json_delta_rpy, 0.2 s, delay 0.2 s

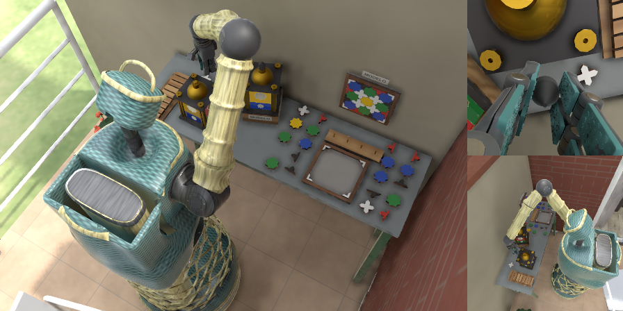R 592 101 217, 1 0 -100, 51 86 0, 24. Base. Camera -401 -694 1678, 40 29 -87, 49 -87 -6

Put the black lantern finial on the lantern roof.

{"arm": {"position": {"x": -29.6, "y": 1.2, "z": 27.1}, "grip": 0.14}}
